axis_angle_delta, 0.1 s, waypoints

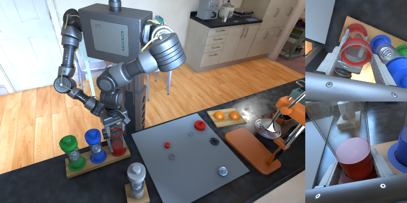R 481 197 42, 67 65 -35, 70 -71 1, 56. L 480 197 182, 0 -1 -100, 80 -60 1, 61. Base. Camera 945 514 835, -73 -22 -65, -34 94 5

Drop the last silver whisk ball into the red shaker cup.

right position: -0.1 0.1 0.0; rotation: 0.27 0.16 0.95 1.3; gripper: 4.6
left position: -0.1 0.1 0.0; rotation: 0.25 0.01 -0.97 0.4; gripper: 6.6
